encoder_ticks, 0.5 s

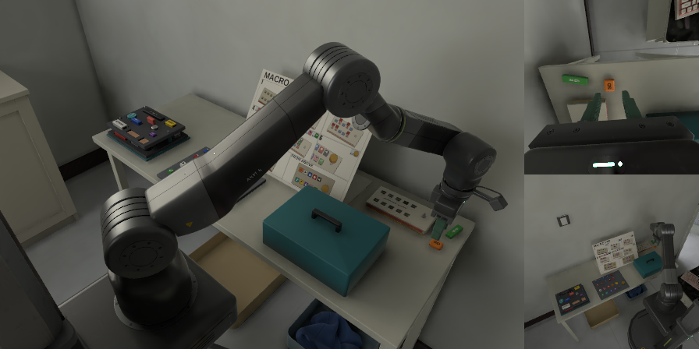R joints 25 67 48 0 65 62, 650 -346 63, 0 1 -100, -100 -5 0, 38. Torso joints 450. Base. Camera -124 -475 759, 57 54 -62, 68 -73 -1
2332,2807,2598,2052,2790,2756,38,450,0,0,2048

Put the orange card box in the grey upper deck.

2339,2835,2563,2050,2794,2749,38,450,0,0,2048
